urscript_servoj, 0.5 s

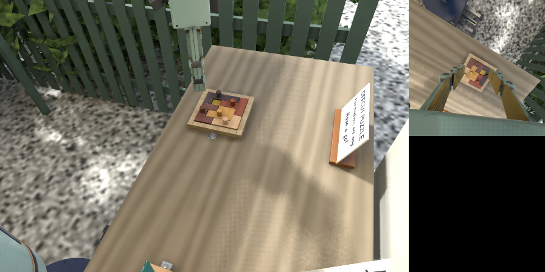R joints 32 34 112 0 34 35, 626 -372 171, 1 0 -100, 93 38 1, 79. Torso joints 147. Camera 32 -636 675, 59 27 -76, 33 -94 -7
servoj([0.5590, 0.5867, 1.9551, 0.0040, 0.5897, 0.6192])
rq_move(141)
set_torso([0.147])

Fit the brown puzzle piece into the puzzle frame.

servoj([0.5600, 0.5827, 1.9408, 0.0070, 0.6205, 0.6159])
rq_move(110)
